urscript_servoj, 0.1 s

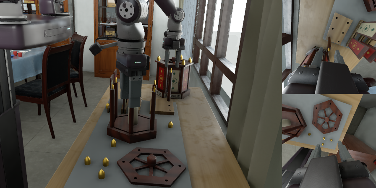R joints 14 41 13 106 0 19 -40, 432 -281 234, 1 0 -100, 44 -90 0, 58. L joints 11 59 19 57 0 46 -91, 568 290 209, 0 0 -100, -98 -18 0, 40. Torso joints 952. Base. Camera 497 -927 471, -5 94 -32, 100 7 4
servoj([0.2464, 0.7171, 0.2218, 1.8535, 0.0079, 0.3389, -0.7062]) # right
rq_move(98) # right
servoj([0.1982, 1.0220, 0.3333, 0.9885, 0.0012, 0.7970, -1.5892]) # left
rq_move(147) # left
set_torso([0.952])
set_base([0.000, 0.000, 0.0000])

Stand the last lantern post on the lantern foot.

servoj([0.1977, 1.0565, 0.3340, 0.9690, 0.0010, 0.7814, -1.5885]) # left
set_base([0.000, 0.000, 0.0003])
